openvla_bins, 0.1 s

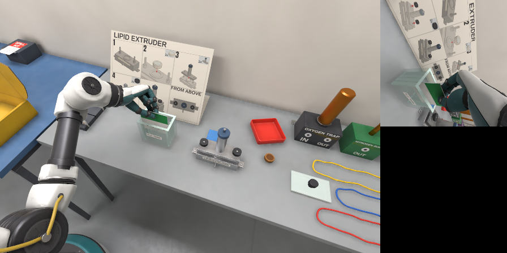R -123 -42 642, 57 61 55, 25 -76 60, 0, tips 15 41 124, 24 54 125, 6 53 125, -10 43 56, -21 42 51. Base. Camera 637, 2 -63 -78

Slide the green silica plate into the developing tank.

128 132 132 128 128 128 0 128 128 128 128 128 128 128 128 128 128 128 128 128 128 128 128 128 128
